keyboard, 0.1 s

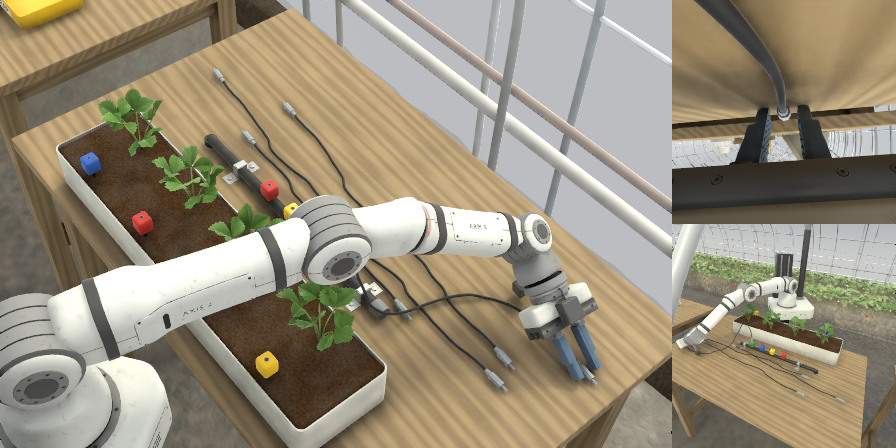R 403 1237 746, 43 57 -70, 85 1 53, 25. Base. Camera 1252, 1 77 64, 100 -1 0

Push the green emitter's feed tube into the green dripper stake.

> x23
